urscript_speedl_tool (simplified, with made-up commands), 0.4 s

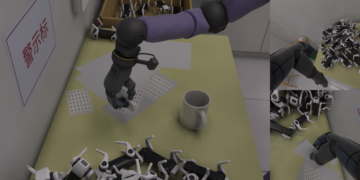R -11 595 676, 34 90 27, -78 43 -46, 6, tips 18 30 104, 26 52 106, 7 52 106. L 287 375 339, 0 100 0, 77 0 64, 83, tips 17 11 104, 26 -92 107, 7 -92 107. Camera 716, 1 64 77, 100 -2 0

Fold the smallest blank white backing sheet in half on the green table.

right: speedl(in_tool([0.037, -0.106, 0.112, 0.58, -0.14, -0.30]), a=5)
right: rq_move(238)
right: set_thumb([0.000, 0.000, 0.000])
right: set_index([0.000, 0.000, 0.000])
right: set_middle([0.000, -0.004, -0.001])
left: speedl(in_tool([0.000, 0.000, 0.000, 0.00, 0.00, 0.00]), a=5)
left: rq_move(0)
left: set_thumb([0.000, 0.000, 0.000])
left: set_index([0.000, 0.000, 0.000])
left: set_middle([0.000, 0.000, 0.000])
